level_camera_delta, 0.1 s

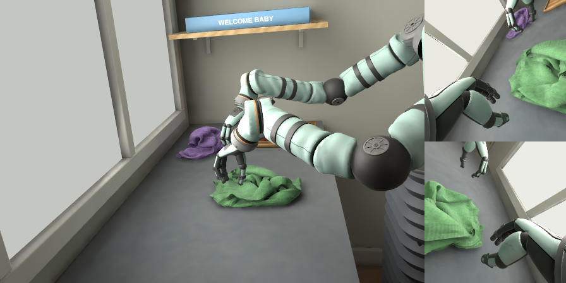R 39 402 1137, 0 100 0, -85 0 -53, 30, tips 13 18 105, 18 61 105, 3 61 105. L 16 404 876, 1 100 0, 79 -1 -61, 32, tips 13 -17 104, 18 -62 105, 3 -61 105. Base. Camera 1290, -3 32 95, 100 9 0

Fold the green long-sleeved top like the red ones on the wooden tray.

R486511488500489500499t500500500i500500500m500500500 L492512523501498501501t500500500i500500500m500500500
